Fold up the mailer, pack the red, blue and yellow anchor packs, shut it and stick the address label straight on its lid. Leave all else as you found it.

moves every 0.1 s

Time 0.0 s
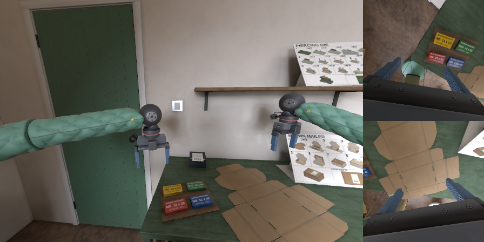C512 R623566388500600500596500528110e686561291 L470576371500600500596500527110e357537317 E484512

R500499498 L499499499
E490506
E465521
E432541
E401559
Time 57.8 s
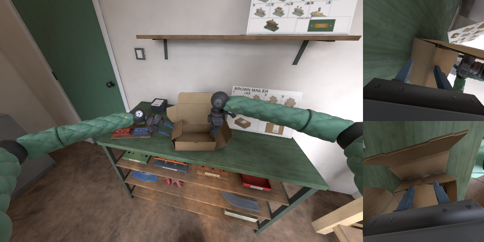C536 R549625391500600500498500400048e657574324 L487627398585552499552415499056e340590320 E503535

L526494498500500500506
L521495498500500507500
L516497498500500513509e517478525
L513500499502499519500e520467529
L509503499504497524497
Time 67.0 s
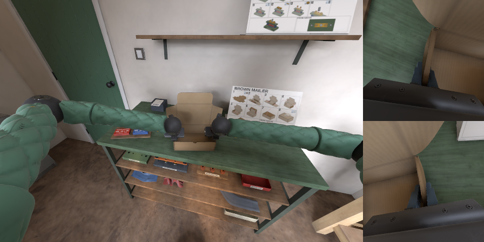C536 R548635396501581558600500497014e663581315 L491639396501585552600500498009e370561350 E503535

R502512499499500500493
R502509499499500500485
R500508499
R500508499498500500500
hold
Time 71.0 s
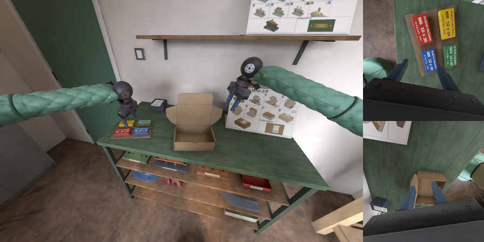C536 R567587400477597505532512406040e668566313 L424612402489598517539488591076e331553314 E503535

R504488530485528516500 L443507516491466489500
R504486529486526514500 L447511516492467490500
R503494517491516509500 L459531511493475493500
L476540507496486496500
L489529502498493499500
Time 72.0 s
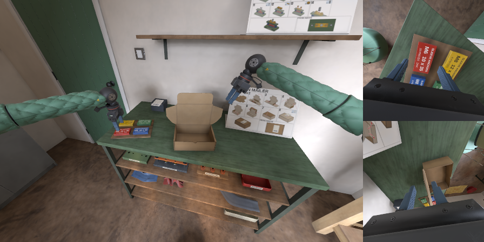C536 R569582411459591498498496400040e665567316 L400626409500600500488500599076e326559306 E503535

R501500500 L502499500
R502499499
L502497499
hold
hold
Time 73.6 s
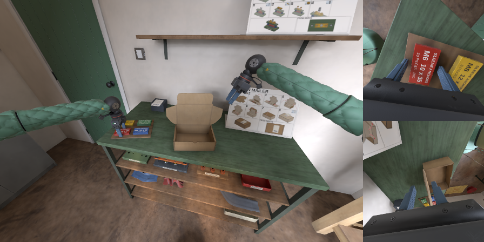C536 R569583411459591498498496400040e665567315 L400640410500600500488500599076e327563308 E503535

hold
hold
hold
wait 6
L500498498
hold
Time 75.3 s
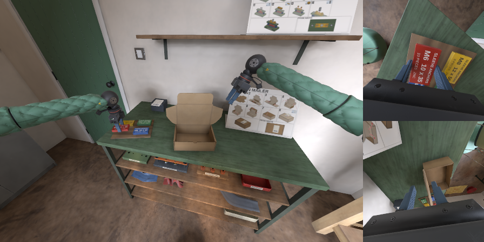C536 R569583411459591498498496400040e665567315 L400629410500600501488499599055e326561306 E503535

L517443493499502500500e507483510
L533451487499504500500e510483515
L549470481500506500500
L557486478500506500500
L561495477500507500500
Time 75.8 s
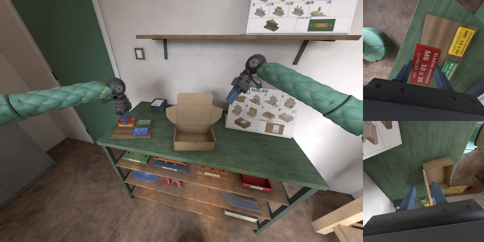C536 R569583412459591498498496400040e665567315 L421612402500600500497500600054e329554311 E503535

L562497476500507500500e522499530
L560497476500507500500e526497532
L562497476500507500500e527498533
L560498476499507500500e531501535
L561495477500507499500e533499535
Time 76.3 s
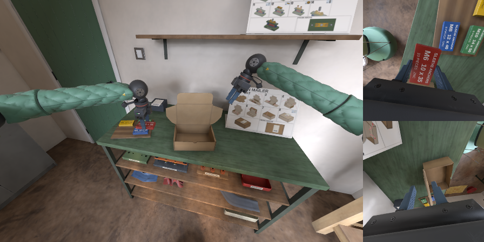C536 R569583411459591498498496400040e665567315 L453611390499600500510500600054e341553326 E503535

L561498477500506499500e537499536
L561498480500505499500
L564497486
L564498494500500500500
L564499503500497500500e558501540
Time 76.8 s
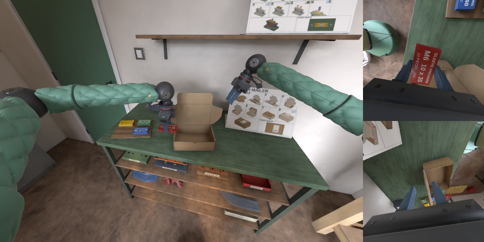C536 R569583411459591498498496400040e665567315 L485611383500600500515500599054e362552344 E503535

L563500509500495500500e560499537
L563500512500493499500
L560502513501493499500
L552513512501494499500
L540524509501495500500
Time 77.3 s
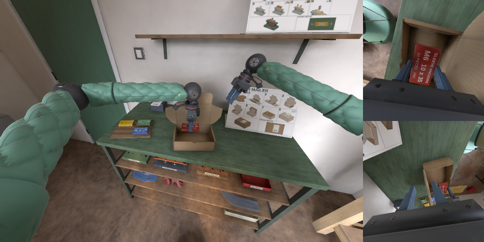C536 R568582411459591498498496400040e664567315 L515615389500600500503500600054e390552360 E503535

L520519504
L505506501
hold
hold
L499498499
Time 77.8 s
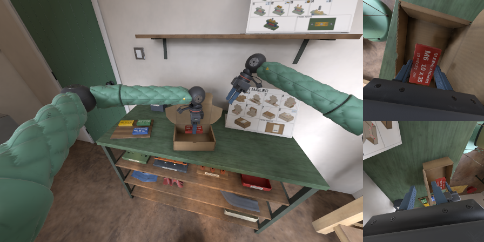C536 R568582411459591498498497400040e664567315 L519619390500600500502500600054e396555362 E503535

hold
L499499500
L498499500
hold
hold
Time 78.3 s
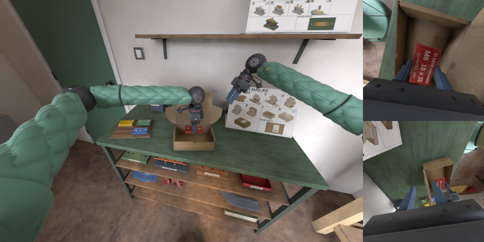C536 R568582411459591498498496400040e664567315 L519619391500600500502500600054e396555362 E503535

hold
hold
L499518499
L499538499
L498548499e507528502
L499544499e505525501
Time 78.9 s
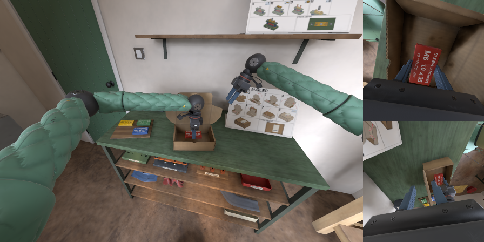C536 R568582411459591498498496400040e664567315 L519632391500600500502500600054e396562362 E503535

L499531499e506520501
L499516499e505513501
L499503499
hold
hold
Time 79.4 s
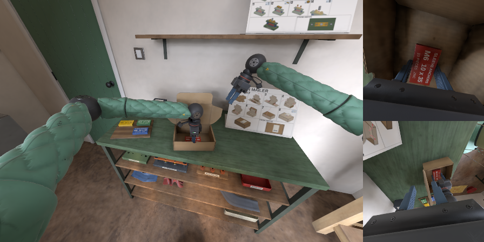C536 R568582411459591498498496400040e664567315 L519641391500600500502500600054e397566362 E503535

hold
L499499499500500500518
hold
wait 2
L499498499
L499495499
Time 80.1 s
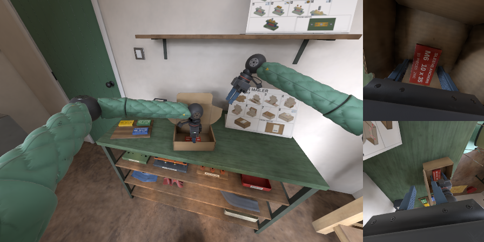C536 R568583411459591498498496400040e664567315 L519641391500600500502500600072e397566362 E503535

L499489499
L499469499
L497449499500500500504
L491439497
L481443494500502500500
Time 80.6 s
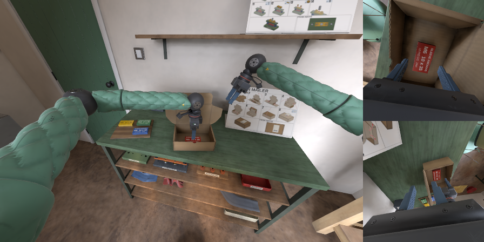C536 R568583411459591498498496400040e664567315 L517624390500600500502500600076e394558361 E503535

L464459491500504500500e470483488
L449476488499506500500e456489481
L440488486499507500500
L439494486500507500500
L439497490500505500500
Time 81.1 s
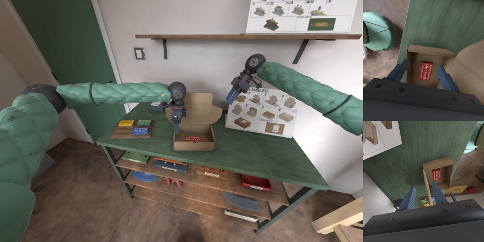C536 R568582411459591498498496400040e664567315 L493611385500600501512499599076e371551350 E503535

L440498496499503500500
L439499507499500500500e459502470
L442500517500497500500
L444501526500494500500
L447502531500492501500
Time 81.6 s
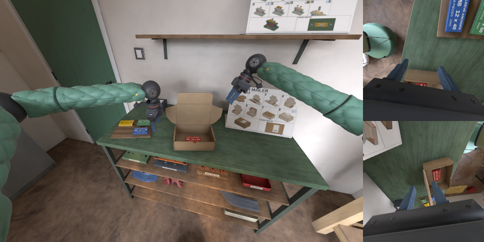C536 R569582411459591498498496400040e665567315 L463611391501600500511500599076e349552334 E503535

L449502534500491501500
L448502535500491500500
L449504533500492500500e489503489
L452509531501492500500
L464525524501494501500
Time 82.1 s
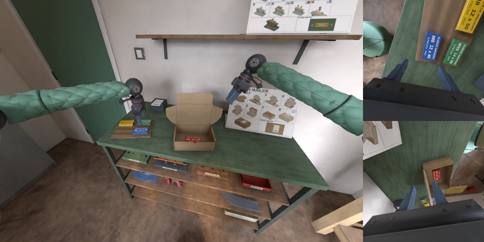C536 R569582411459591498498496400040e665567315 L436615409501600500495500600076e340554325 E503535

L479540514500496501500
L491530506
L497512501
hold
L501498498501500500500
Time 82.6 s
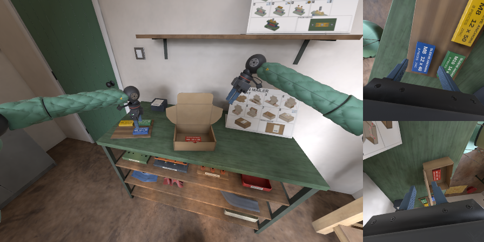C536 R569583411459591498498496400040e665567315 L430626412500600499492501600076e340559324 E503535

hold
L501501498
L502514497
L502526495
L501528495e506512506
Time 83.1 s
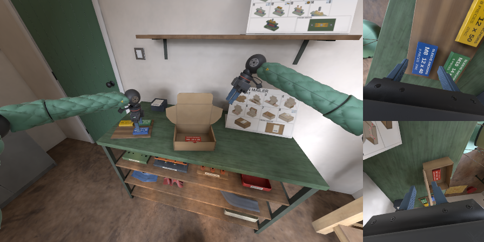C536 R569583411459591498498496400040e665567315 L431632412500600500492500600076e340562324 E503535

L500521497e506509506
L500514498e506507506
L500510498e506508506
R500498499 Le506505506
L500500499
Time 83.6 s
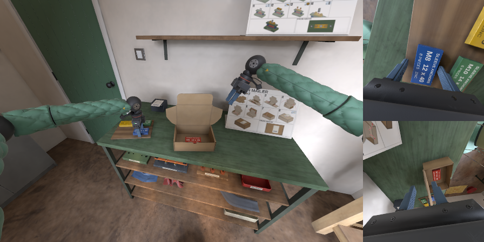C536 R569584411459591498498496400040e665568315 L431641411500600500492500600076e340565324 E503535

hold
L500499499500501500476
hold
L500498499500500500500
hold
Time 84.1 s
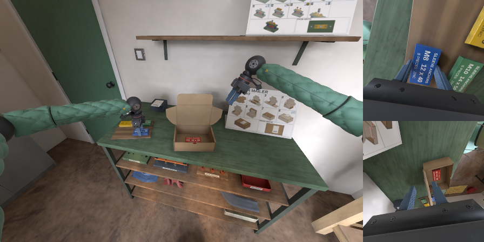C536 R569584411459591498498496400040e665568315 L431641411500600500492500600055e340566324 E503535

hold
hold
L500498499500500500497
hold
L501497499
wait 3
L500490499500500500495
L500478499
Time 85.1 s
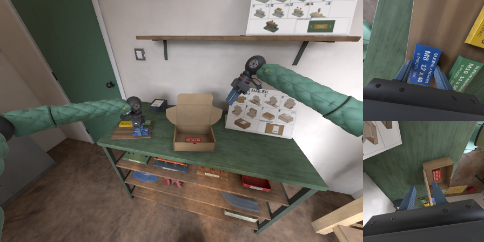C536 R569584411459591498498496400040e665568315 L431641411500600500492500600055e340565324 E503535

L500458499
L503444496
L514441490500502500500
Re495502506 L528451481500505500500e510482511
L542470472500507500500e515487516
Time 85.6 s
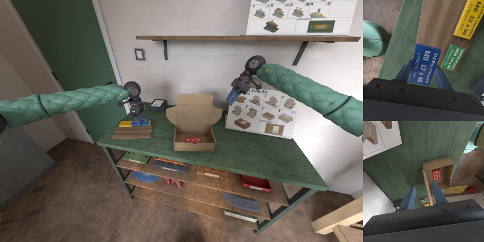C536 R569584411459591498498496400040e665567315 L437616407500600500495500600055e340556325 E503535

L550485466500508500500
L553494464500509500500
L553496464500509500500
L554497466500508500500
L555497469499507500500e532500529
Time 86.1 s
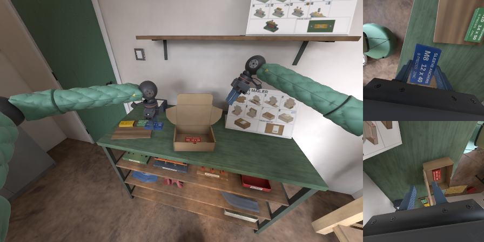C536 R569584411459591498498496400040e665567315 L464612390499600501511499599055e350555335 E503535

L558497477499505499500e541497533
L561497487
L563499498500498500500
L563499507500495500500
L562500512500493500500
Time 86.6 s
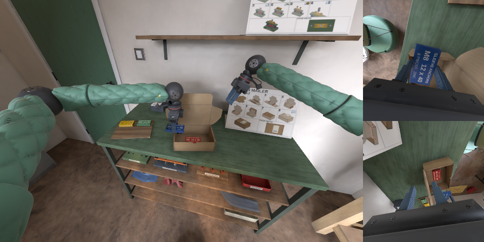C536 R569584411459591498498496400040e665567315 L495612385499600499512501599055e374553352 E503535

L559502513501493499500
L550513511501494499500e550508522
L538524508501495499500
L521519504
L506506501
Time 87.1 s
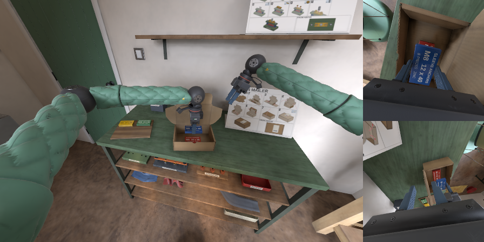C536 R568583411459591498498496400040e664567315 L519619390500600500502500600055e395556362 E503535

hold
hold
hold
hold
L499499500
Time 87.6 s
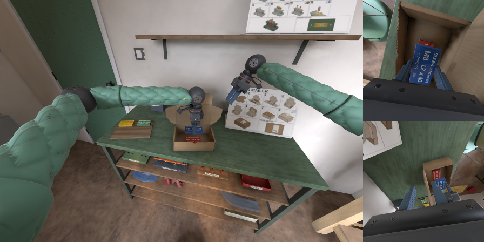C536 R568583411459591498498496400040e664567315 L519619390500600500502500600055e396556362 E503535

hold
hold
L498498499
hold
hold
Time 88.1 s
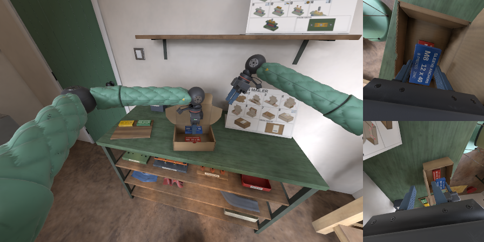C536 R568583411459591498498496400040e664567315 L519619391500600500502500600055e395556362 E503535

L500514499
L500530499
L499539499
L499535499
L499525499
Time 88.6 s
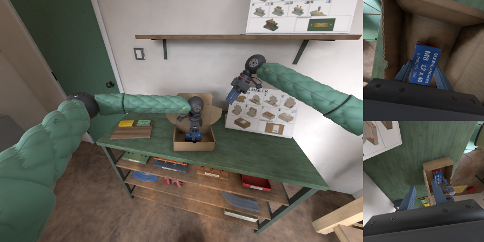C536 R568583411459591498498496400040e664567315 L519632391500600500502500600055e396564362 E503535

L499514498
L499503499
hold
L499498499
hold
L499499499500500500518
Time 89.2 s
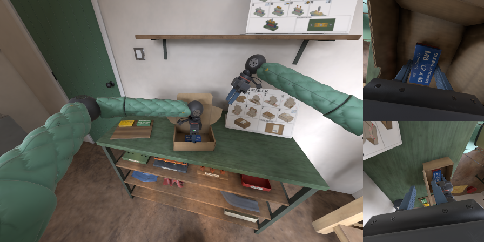C536 R568583411459591498498496400040e664567315 L519638391500600500502500600055e396566362 E503535

hold
hold
hold
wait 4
L499498499
L499495499
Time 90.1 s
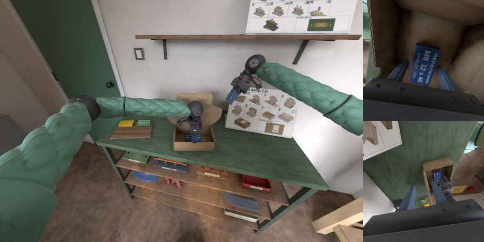C536 R568583411459591498498496400040e664567315 L519638391500600500502500600073e396566362 E503535

L499489499
L499468499
L496447498500500500504
Re495504505 L482441495500502500500e486471495
L465452491500504500500
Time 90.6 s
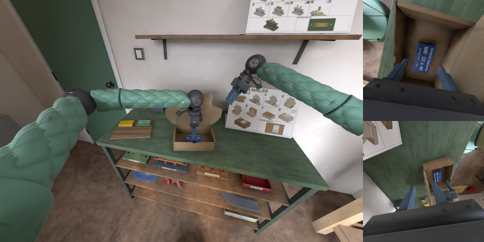C536 R568583411459591498498496400040e664567315 L518623390500600500502500600077e393557361 E503535

L449469488500505500500
L440486485500506500500
L435494486499507500500
L436496489499507500500
L435498497500505501500e452500468
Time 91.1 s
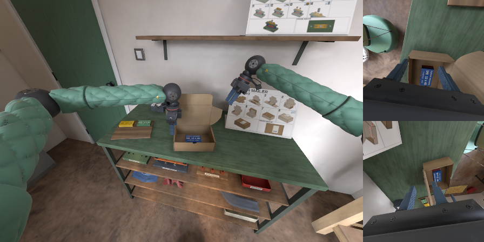C536 R569584411459591498498496400040e665568315 L487613384501600500514500599077e366555347 E503535

L437498506
L439498519500499500500
L441500528499497500500
L443502534499496500500e479503481
L446501535500496500500
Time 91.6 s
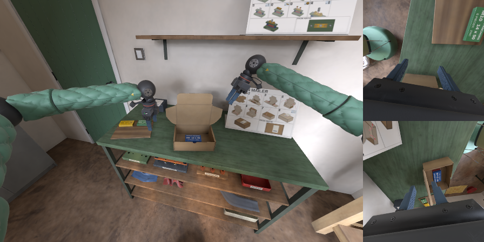C536 R569583411459591498498496400040e665568315 L456612395500600499513500599077e346554331 E503535

L445500536501495500500
L446501534501495501500
L446500535500495501500
L446500536500496500500e495503495
L446501536501496500500e498501497
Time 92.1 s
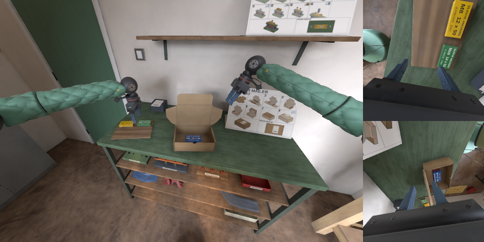C536 R569584411459591498498496400040e665568315 L430614412500600499505501600077e338556323 E503535

L446501535501495501500e500501500
L447504535501495501500e503507504
L450506534501496500500e505505506
L460526525500497500500
L476539515500498501500
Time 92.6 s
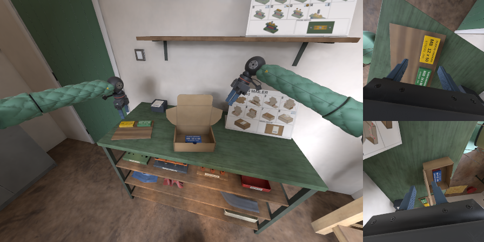C536 R569585411459591498498496400040e665568315 L402620431501600499497501600077e337558321 E503535

L489530507
L498510501
L502499499501500500500
hold
L501501499
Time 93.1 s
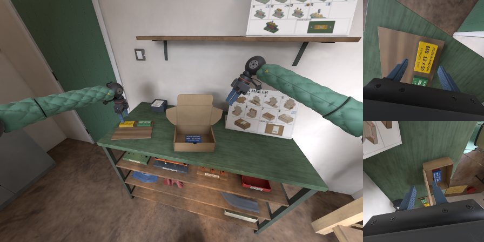C536 R569584411459591498498496400040e665568315 L399628433500600500496500600077e337561322 E503535

L500514501
L499527502500499500500
L500528501
L500521500
L500513499
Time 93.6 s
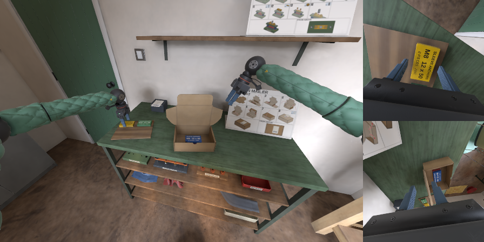C536 R569585411459591497498496400040e665568315 L398638434500600500495500600077e339566322 E503535

L500508498
hold
L501500499
L501499500500500500476
hold
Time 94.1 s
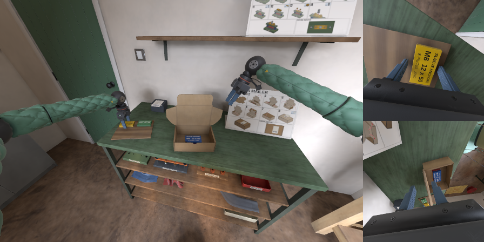C536 R569585411459591498498496400040e665568315 L398642434500600500495500600077e339567323 E503535

L500498499
hold
hold
hold
L500498498500500500497
hold
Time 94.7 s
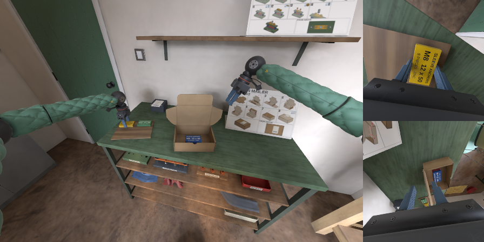C536 R569585411459591498498496400040e665568315 L398642434500600500495500600055e339567323 E503535

L501497498
L502497498
hold
hold
hold
L500489499501500500495
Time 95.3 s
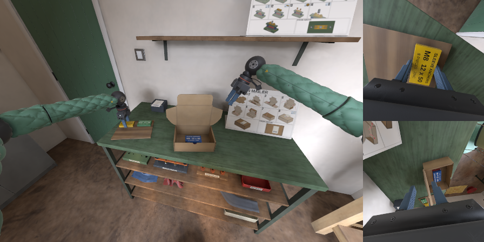C536 R569585411459591498498496400040e665568315 L398642434500600500495500600055e339567323 E503535

L500477499e505491507
L501458499
L504443497
L515440489500501500500
L528452479499503501500
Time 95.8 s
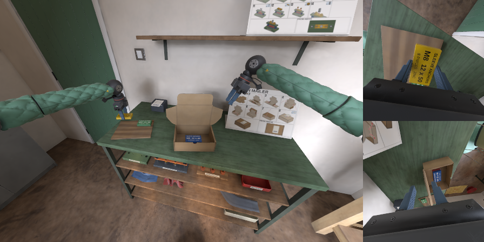C536 R569584411459591498498496400040e665568315 L401621432500600501496499600055e337558321 E503535

L542469471499504500500
L550485467500504500500
L553496464500504500500e508499509
Re495502505 L554498463499505500500e512498512
L553497463499505500500e513501515
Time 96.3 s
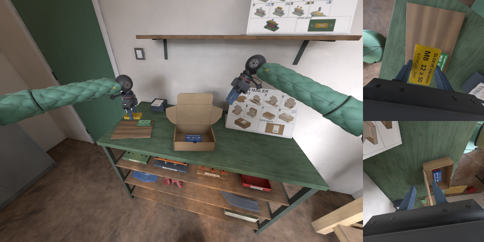C536 R569583411459591497498496400040e665568315 L425612415500600500503500600055e338554322 E503535

L553496463500505500500e514501516
L553498463500504499500e518501519
L554498462500504499500e519501520
L554498463500505500500e523500523
L553497464500505500500
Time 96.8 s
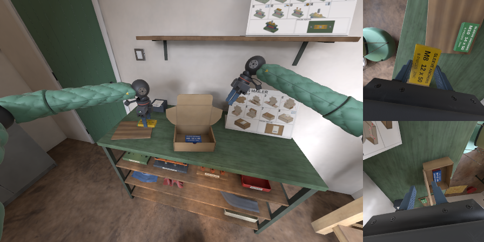C536 R569584411459591498498496400040e665568315 L450613398500600501511499599055e345554330 E503535

L555498465499504500500
L555496469499503499500
L558498477
L561498486500499500500e547499536
L563499498500496500500e555500538
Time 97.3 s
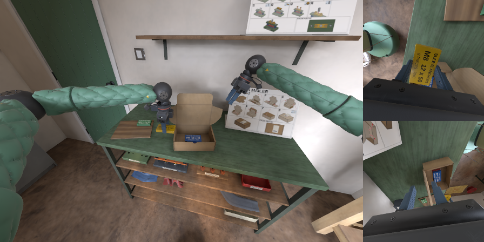C536 R569583411459591498498496400040e665568315 L479611384500600500516500599055e363553345 E503535

L561499507500494500500e557500535
L562500511500493499500
L558502513501493499500
L550512512501494499500
L539524508501495500500
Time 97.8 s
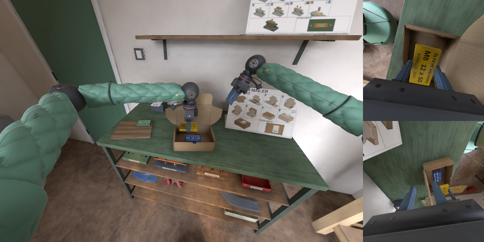C536 R569584411459591498498496400040e664568315 L511613388500600500505500600055e390554359 E503535

L522520504
hold
L498498500
L497498499500500499500
L499500499
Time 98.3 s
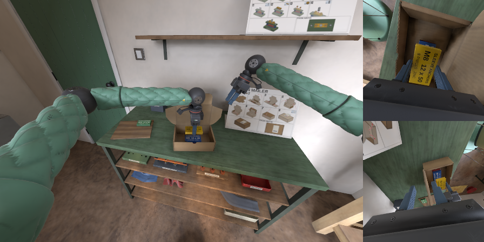C536 R568584411459591498498496400040e664568315 L519620390500600500502500600055e396557362 E503535

L499510500
L500521500
L499528500
L498526499
L498520498
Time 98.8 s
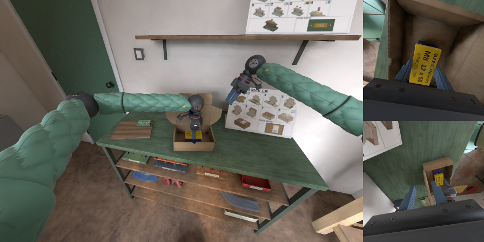C536 R568584411459591498498496400040e664568315 L519631390500600500501500600055e396563362 E503535

L499511498
Le506502502
L499499499
hold
hold
